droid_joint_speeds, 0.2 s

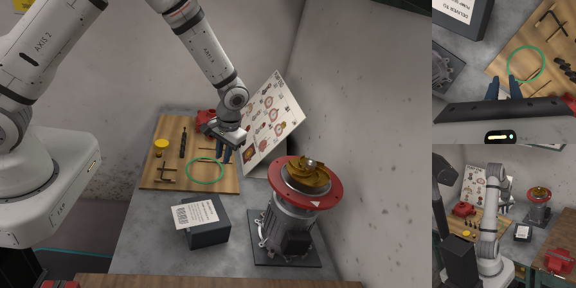R joints -22 36 107 6 36 146, 538 212 135, 0 7 -100, -79 62 4, 20. Torso joints 476. Base. Camera 507 -429 637, 1 82 -58, 99 7 11

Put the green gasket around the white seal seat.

[-0.14, 0.40, -0.04, 0.11, -0.38, -0.12, 0.82, 0.000, 0.000, 0.000, 0.00]
